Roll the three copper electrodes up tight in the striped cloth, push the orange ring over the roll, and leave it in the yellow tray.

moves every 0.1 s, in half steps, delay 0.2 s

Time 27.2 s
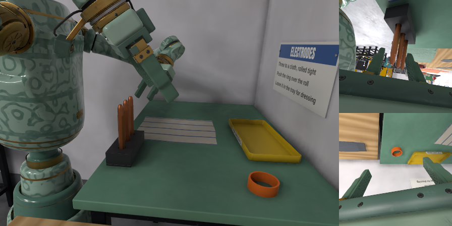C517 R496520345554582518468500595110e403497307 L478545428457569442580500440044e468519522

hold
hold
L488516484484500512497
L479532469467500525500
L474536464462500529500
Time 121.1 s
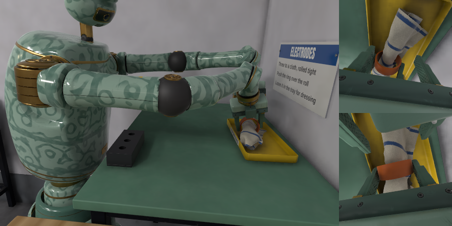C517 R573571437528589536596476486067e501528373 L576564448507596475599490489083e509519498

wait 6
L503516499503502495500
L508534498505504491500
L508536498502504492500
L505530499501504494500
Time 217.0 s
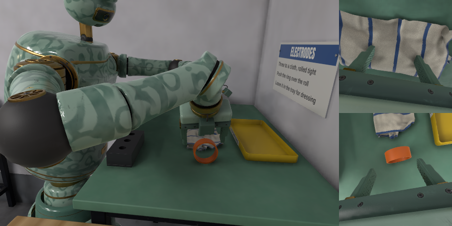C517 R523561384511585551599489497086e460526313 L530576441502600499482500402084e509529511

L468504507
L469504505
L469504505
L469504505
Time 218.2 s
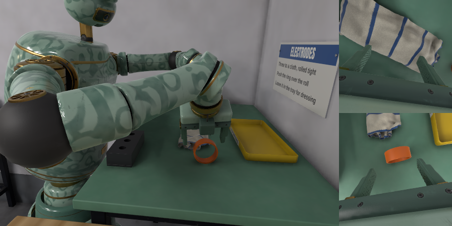C517 R523561384511585551599489497086e460526313 L519569439499600497534498406097e509517512

L503486474495400504503
L503484474495400504500
L504486477494406506500
L502492485495444504500
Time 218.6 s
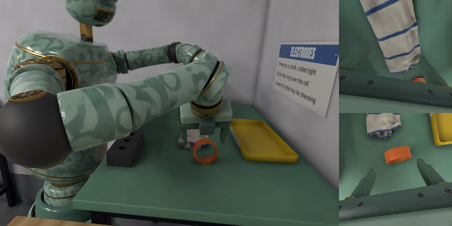C517 R523561384511585551599489497086e460526313 L521566433498600494591499458104e507507508

L500496496497482501500
hold
hold
R504512509 L503518502503502499503
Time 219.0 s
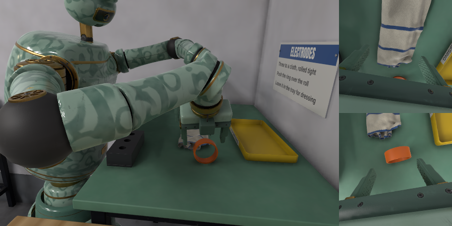C517 R523561384511585551599489497086e460526313 L521565432499600491599500483104e507505507

R508526518500498500500 L509536505503500499504
R510532522 L511542504
R510532519500498500500 L509540505503500499500
R506528517 L503534502
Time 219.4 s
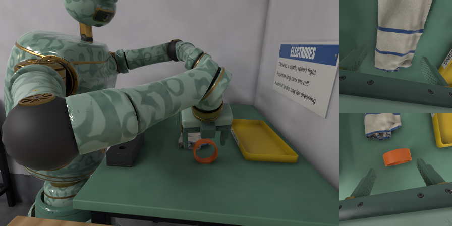C517 R525566387510585551599490498086e463528315 L523571432499600492599500483108e508509506

R503526515 L500528500
R502526517e507504504 L499526502
R500524516500500500483 L499522502498500499476
R501514510 L498512499
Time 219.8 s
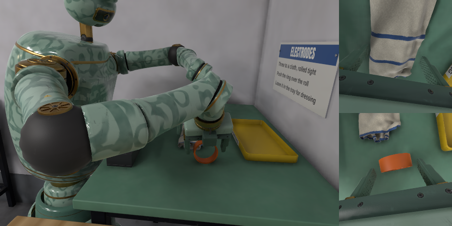C517 R526573391510585552599490499086e465530317 L523579432499600494598500483108e509513506

hold
hold
R498498499498500499483 L499500502500500500490
L499500502500500500490
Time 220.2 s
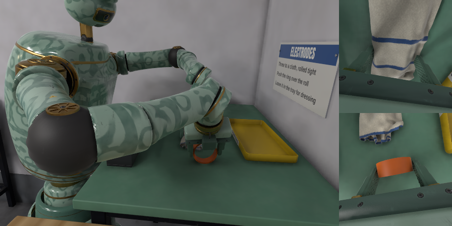C517 R526575392510585552599490499069e466531317 L523580432499600493598500483084e509514506

R500498500500500500500 L499498502500500500490
L498498499500500500490
L500500500500500500496
hold
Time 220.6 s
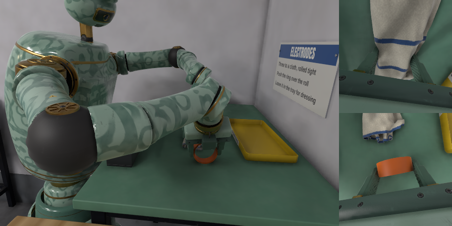C517 R526575392510585551599490499067e466531317 L523580432499600493598500483064e509514506

L499498502500500500490
L499498502500500500490
L498498499500502500490
L498498499501500498490
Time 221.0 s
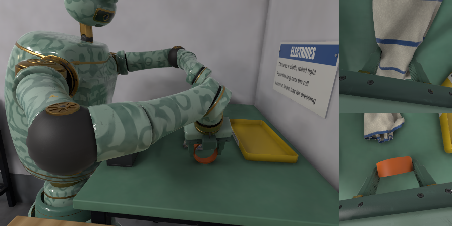C517 R527575392510585551599490499067e466531317 L523580433499600493598500483054e509514506

L498498499501500498490
L500500500500500500490
L500500500500500500490
hold
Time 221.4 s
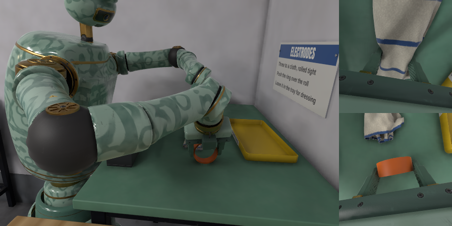C517 R526575392510585551599489499067e466531317 L523580432499600493598500482051e509514506

L497498501
hold
hold
hold
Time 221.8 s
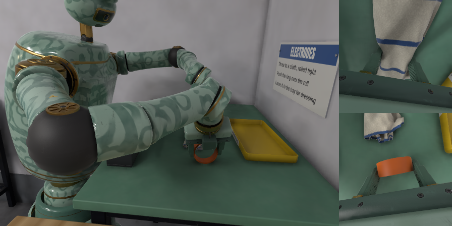C517 R527575392510585551599490499067e466531317 L523580432499600493598500482051e509514506

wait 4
R495490501500502496500 L497496501495500501500
R492482502500506493500 L497492501492500502500
R491484504500508493500 L499486502490500501500
R489492507500508496500 L499482502487500502500
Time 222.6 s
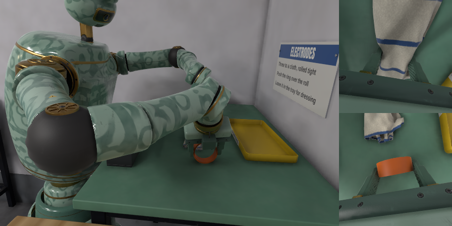C517 R526573392512585551599487497067e465530316 L523580432498600491598500482051e509515508

R488496509501508498500 L499482502486500504500
R488496509501510498500 L500484504487500502500
R489496507499510497500 L500480504486500501500
R489496507499508497500 L498480503486500501500
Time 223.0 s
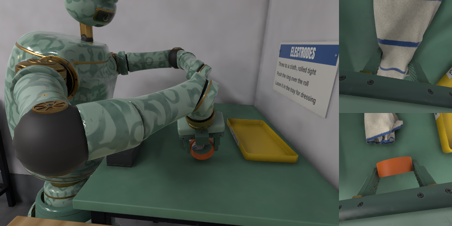C517 R524572394518585550598485491067e463530315 L523577433496598482598500482051e508516513

R488496509501508498500 L499482502486500504500
R486496508500508500500 L499484502489500503500
L499488502492500502500
hold
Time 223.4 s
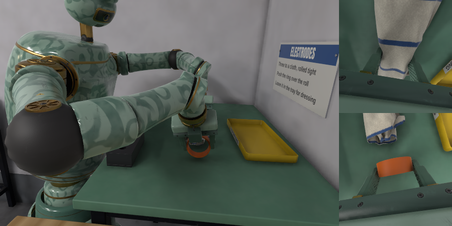C517 R522571396523584549597483484067e462529314 L523574433495596472598500482051e508518519

hold
hold
hold
hold
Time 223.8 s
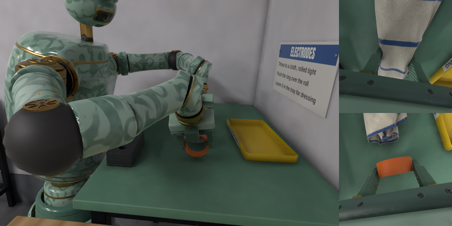C517 R521571396523584548597483483067e462529314 L523573433494595470598500482051e508519520

R505500512502482497500
R510502522506462494500
R511502525507456492500
R511502525507458492500
R508502526508456493500
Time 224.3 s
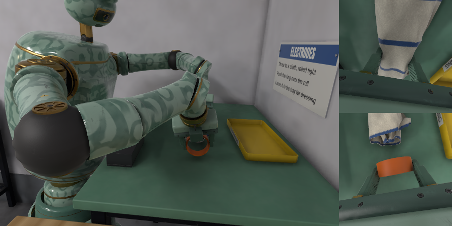C517 R523572399516583554598481501067e466532317 L523574434494595470598500482051e508519520

R508502526507460495500
R508500523503476495500
R503498523501492494500
R500498521501500494500
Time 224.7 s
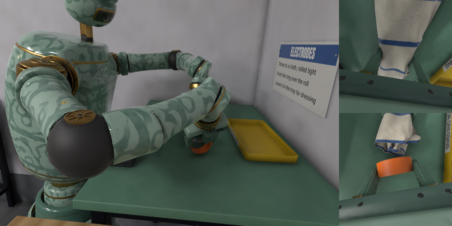C517 R525572405501579561592476530067e472535322 L523574433494595470598500482051e508519520

R498498520
R491498516502502497500
R481498510502504497500
R475498507502506497500
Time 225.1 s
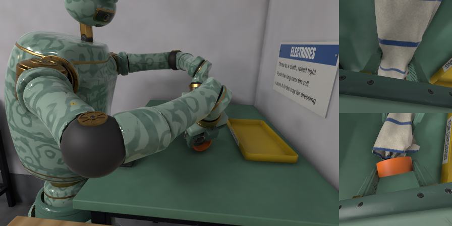C517 R525572409503579562591473531067e473536323 L523573434494595470598500482051e508519520

R474498506
R474498506501504498500
R475498507499508497500
R483498509497526494500
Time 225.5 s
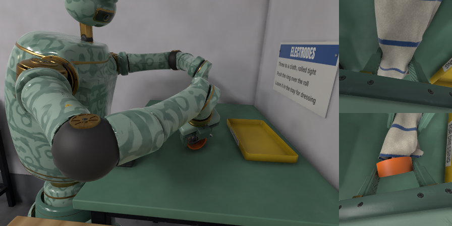C517 R520572411507578562592470527067e470536321 L523573434494595470598500482051e508519520

R490496510493546492500
R495494509495546493500
R499496509496536495500
R500498507495532497500e516486512
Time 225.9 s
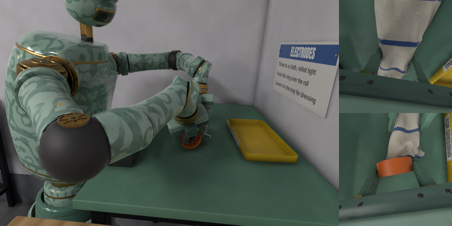C517 R518572412523579557594467509067e468534319 L523574434494595470598500482051e508519520

R501498505496528495500
R504496505497514494500
R509498505498500492500
R511498504499492490500
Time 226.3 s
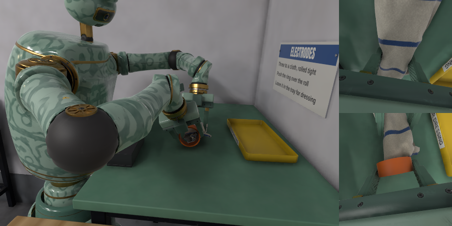C517 R518572414540579546591462485067e471532321 L523573434494595470598500482051e507519520

R510496503499492490500
R505496503
hold
R498500499500498500500
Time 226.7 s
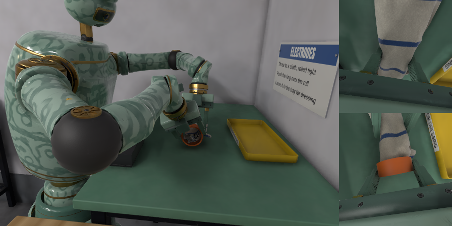C517 R521571415543577547589456490067e472533322 L523573433494595470598500482051e507519520

hold
R497498501
R499498502
R501498505500492504500
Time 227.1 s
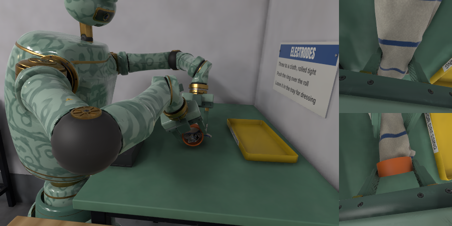C517 R521571415543577547589456490067e471533321 L523573433494595470598500482051e507519520

R504498509500486507500
R506498510502482508500
R506498510502484508500
R503498511501492510500
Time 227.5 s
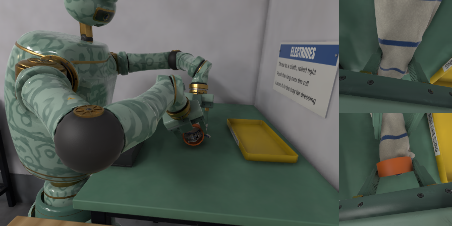C517 R521571416536578550591460497067e473533323 L523574434494595470598500482051e507519520

R500498512499500513500
R500498512499504513500
R501500510499504513500
R500498512499504513500
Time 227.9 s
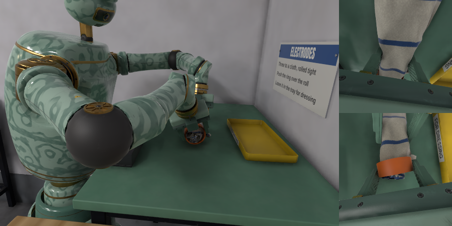C517 R522571418527581552595468501067e476532325 L523573434494595470598500482051e507519520

R500498512500504512500
hold
R497498501499502502500
hold
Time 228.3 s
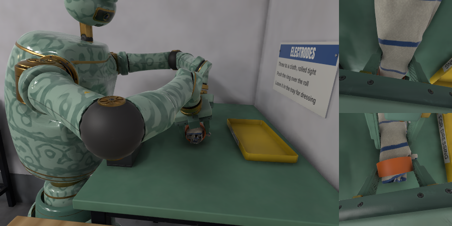C517 R523572421521583551597477498067e479531328 L523573434494595470598500482051e507519520

hold
R499500506509508505500
R500500512520516509500
R502498513523518511500
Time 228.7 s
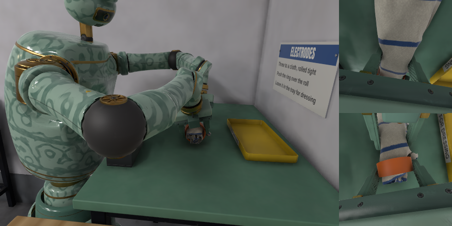C517 R523571421521583551597478497067e479531328 L523573434494595470598500482051e507519520

R500498512520518509500 L498498499501500498500
R500502507512510507500 L498502499505500499500
R499506502506502506500 L498504499511500497500
R498508499501500505500 L499506497514500496500
